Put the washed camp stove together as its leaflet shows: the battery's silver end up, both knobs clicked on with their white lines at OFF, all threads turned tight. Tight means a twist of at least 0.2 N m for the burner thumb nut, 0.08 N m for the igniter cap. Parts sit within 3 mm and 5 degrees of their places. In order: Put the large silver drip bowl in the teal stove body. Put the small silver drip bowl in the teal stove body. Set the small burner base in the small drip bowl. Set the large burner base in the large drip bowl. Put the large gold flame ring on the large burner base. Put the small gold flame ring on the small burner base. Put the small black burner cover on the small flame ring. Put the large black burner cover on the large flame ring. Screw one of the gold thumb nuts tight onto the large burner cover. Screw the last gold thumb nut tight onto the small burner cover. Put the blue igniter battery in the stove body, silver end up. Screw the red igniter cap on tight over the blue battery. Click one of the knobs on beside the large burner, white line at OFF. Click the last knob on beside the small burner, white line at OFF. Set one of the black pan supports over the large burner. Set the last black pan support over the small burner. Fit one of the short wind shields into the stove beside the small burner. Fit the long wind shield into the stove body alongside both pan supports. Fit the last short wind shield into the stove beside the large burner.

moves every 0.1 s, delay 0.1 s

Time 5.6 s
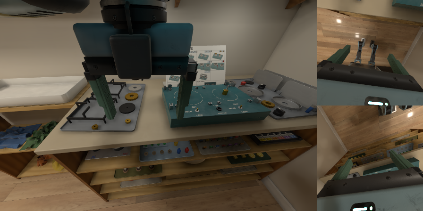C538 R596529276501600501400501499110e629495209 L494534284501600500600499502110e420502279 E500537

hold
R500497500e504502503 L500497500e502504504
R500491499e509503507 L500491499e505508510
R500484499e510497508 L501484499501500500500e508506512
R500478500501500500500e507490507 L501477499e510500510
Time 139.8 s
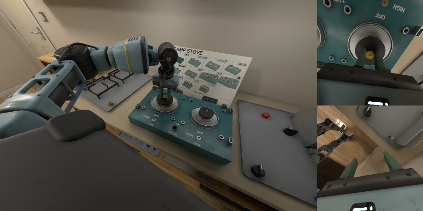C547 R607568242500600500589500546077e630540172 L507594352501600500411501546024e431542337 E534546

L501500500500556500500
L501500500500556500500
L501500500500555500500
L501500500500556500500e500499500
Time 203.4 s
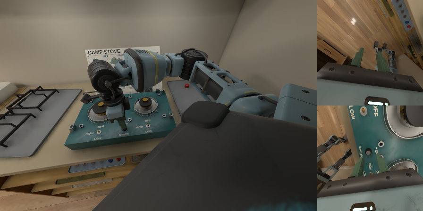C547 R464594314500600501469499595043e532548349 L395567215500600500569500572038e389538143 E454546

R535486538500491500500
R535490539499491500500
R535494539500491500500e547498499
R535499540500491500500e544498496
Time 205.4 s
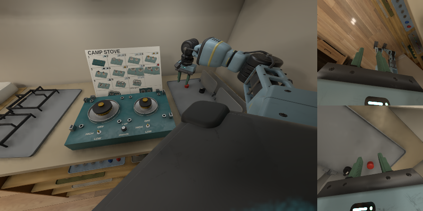C547 R540604401500600500416500554045e590550341 L394568215500600500569500572038e389538143 E454546

R518505522501495500500
R508503511
R502501503500499500500
R500500500
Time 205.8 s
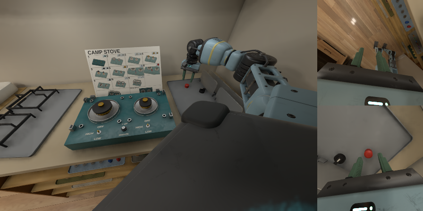C547 R548606411499600500412500547045e587549343 L395567215500600500569500572038e389538143 E454546

hold
hold
hold
R503508500501500499500
R507517499
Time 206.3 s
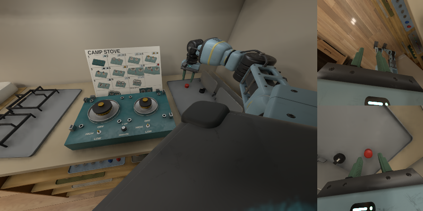C547 R548606411499600500411500546045e586549343 L395567215500600500569500572038e389538143 E454546

R506522499
R502521500
R500517500
R500512500500501500500
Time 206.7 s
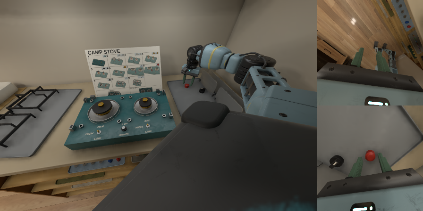C547 R550615411500600500411500546045e587551343 L395567215500600500569500572038e389538143 E454546

R500507500
R500502500500500500500
R500500500
hold
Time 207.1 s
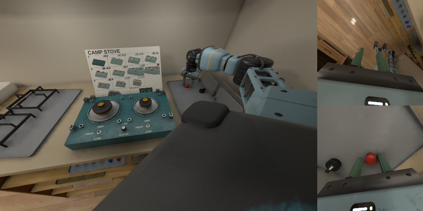C547 R550618411500600500412500547045e587552343 L395567215500600500569500572038e389538143 E454546

R500500500500500500472
hold
hold
hold
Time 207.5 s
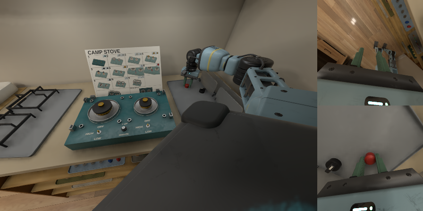C547 R550618411500600500412500547030e587552343 L395567215500600500569500572038e389538143 E454546

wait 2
R500493500
R498485497500498500500
R491481486500492500500
R483480473500486500500
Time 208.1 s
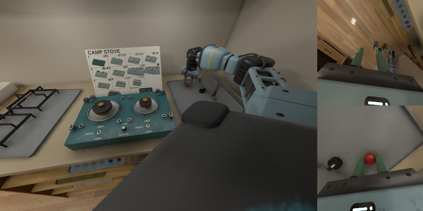C547 R550615410500600500411500546030e588551342 L395567215500600500569500572038e389538143 E454546

R477483463500481500500
R474486459499477500500
R472488458499476500500
R472488458499476500500
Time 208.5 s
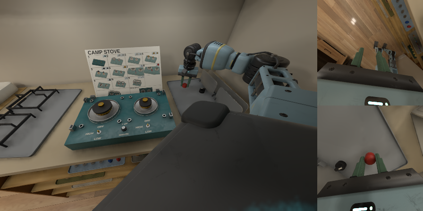C547 R541607396500600501402500520030e594549339 L395567215500600500569500572038e389538143 E454546

R471488458499476500500
R470488459499476500500
R469488459499476500500
R468488460499476500500
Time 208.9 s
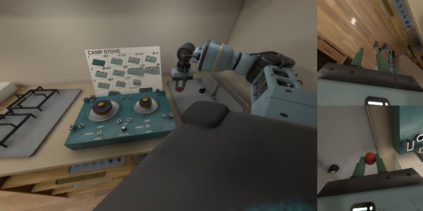C547 R528602378500600501401500484030e596548338 L395567215500600500569500572038e389538143 E454546

R468488461499476500500e485497509
R467488461500476501500e481497510
R467488462500476501500e478498511
R466489463499476500500e473499513
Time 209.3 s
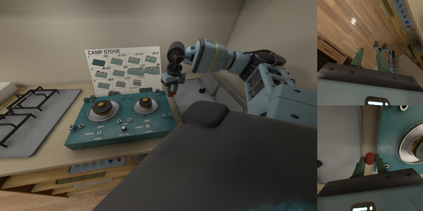C547 R514596360500600501414500449030e590548342 L395567215500600500569500572038e389538143 E454546

R465488464499476500500e468499514
R465488465500476500500e465498513
R464487466500476500500e460497512
R463488466500476500500e457496511
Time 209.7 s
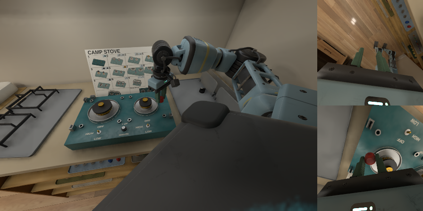C547 R499591344500600501438500422030e576547347 L395567215500600500569500572038e389538143 E454546

R462493466499476500500
R462497467499476500500
R461502468500476501500
R461509469500476501500
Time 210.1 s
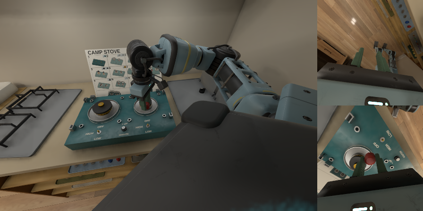C547 R483588329500600500471500404030e556546351 L395567215500600500569500572038e389538143 E454546

R461513470500477500500e452504497
R463515472500479500500e455504494
R471513478500483501500e465505493
R479509485500488501500e476504494
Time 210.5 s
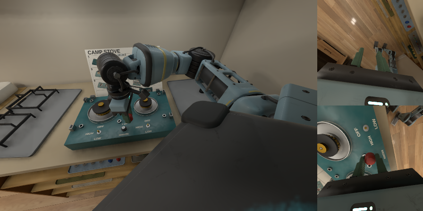C547 R466593315501600500505500400030e535548349 L395567215500600500569500572038e389538143 E454546

R490506492500494500500
hold
hold
R500499501500500501500
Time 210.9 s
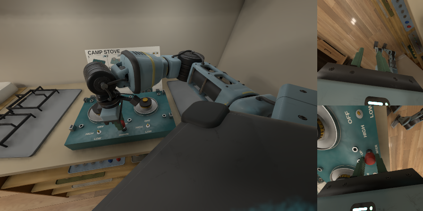C547 R460596311500600500517500401030e528549347 L395567215500600500569500572038e389538143 E454546

hold
hold
hold
R502507501
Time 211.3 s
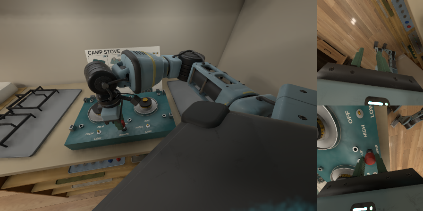C547 R460595311499600500517500401030e528549348 L395567215500600500569500572038e389538143 E454546

R503513502501500500500
R502512501
R500508500
R500508500
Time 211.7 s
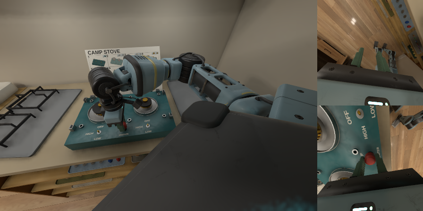C547 R461600311499600501517501401030e529551348 L395567215500600500569500572038e389538143 E454546

R500508500
R500505500
hold
hold
R500501501500524500500
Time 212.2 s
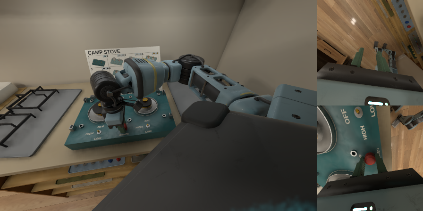C547 R461602311499600501517501401030e529553348 L395567215500600500569500572038e389538143 E454546

R500501501500548500500
R500501501500557500500
R500501501500557500500
R500501501500557500500e500500500
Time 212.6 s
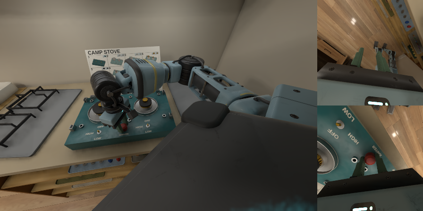C547 R461602311499600501461500408030e529554348 L395567215500600500569500572038e389538143 E454546

R500501501500557500500
R500501501500557500500
R500501500500557499500
R500501500499558500500
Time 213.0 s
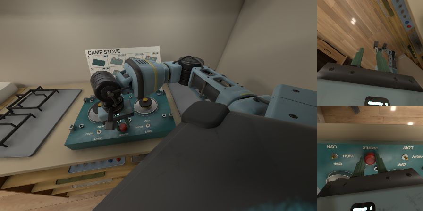C547 R461602311499600501405499469030e529555348 L395567215500600500569500572038e389538143 E454546

R500501500499557500500
R500501501500557500500
R500501501500557500500e500500500
R500501501499557500500
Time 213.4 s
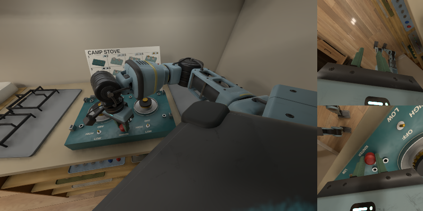C547 R461602311499600501415498553030e529556347 L395567215500600500569500572038e389538143 E454546

R500500501499557500500
R500500501500557500500
R499500501500557500500
R499500501499557500500
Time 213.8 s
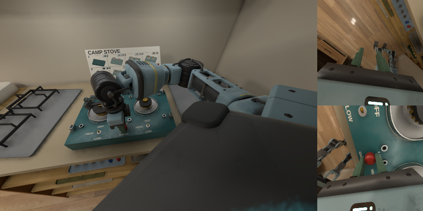C547 R461602311499600501486498599030e529557347 L395567215500600500569500572038e389538143 E454546

R499500501499557500500
R499500501499557500500
R499500501499557500500
R500500501499557500500e501501500
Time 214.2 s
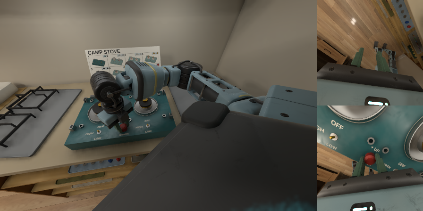C547 R461602311499600502566499575030e529559347 L395567215500600500569500572038e389538143 E454546

R500500501499557500500
R500500501499557500500
R499500501500557500500
R500500501500557500500
